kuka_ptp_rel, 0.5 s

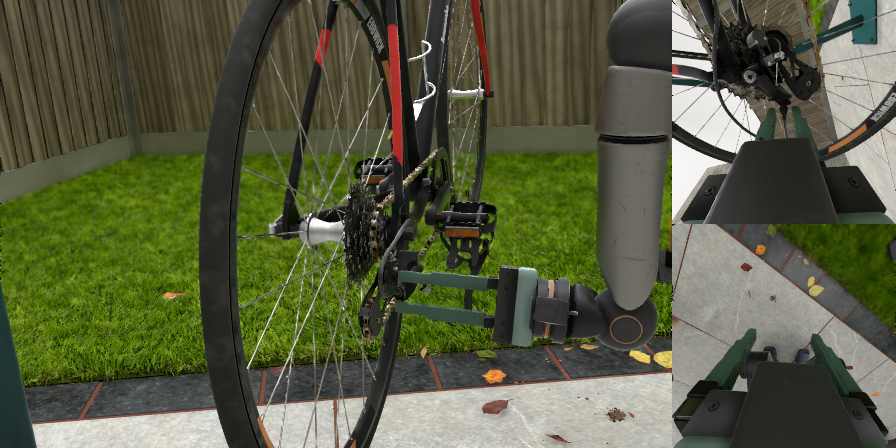R joints 78 1 -79 83 -103 99 -100, 407 58 593, 0 0 -100, 0 -100 0, 80. L joints 16 62 -109 62 -37 -94 74, 251 670 428, 72 69 9, -14 27 -95, 23. Torso joints 13. Camera -360 1108 736, 83 -48 -28, -52 -85 -7

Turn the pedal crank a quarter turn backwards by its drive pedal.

L: PTP_REL {A1 5.24, A2 15.59, A3 1.60, A4 29.92, A5 3.65, A6 8.03, A7 -8.57}
L: GRIP(29.2)
